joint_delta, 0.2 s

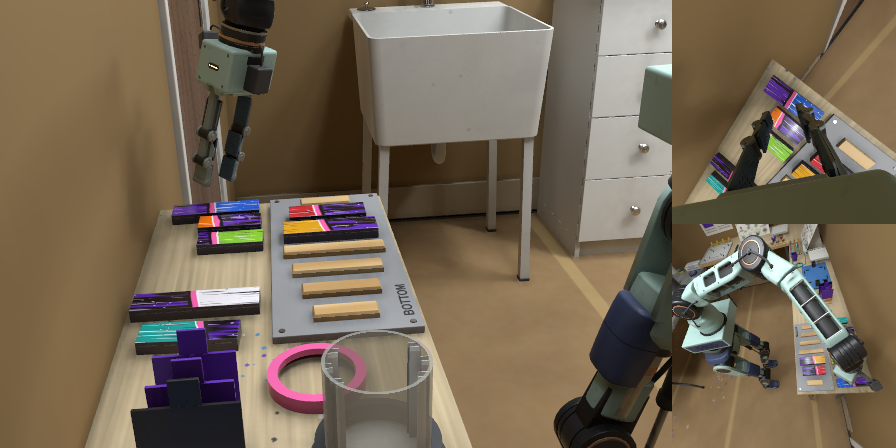R joints 1 72 -58 74 -103 -59 -26, 629 -315 85, 28 -2 -96, -68 -71 -18, 43. Torso joints 430. Base. Camera 631 745 457, -15 -90 -41, -98 18 -4

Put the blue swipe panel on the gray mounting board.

R519487541511551558252500 B500500500
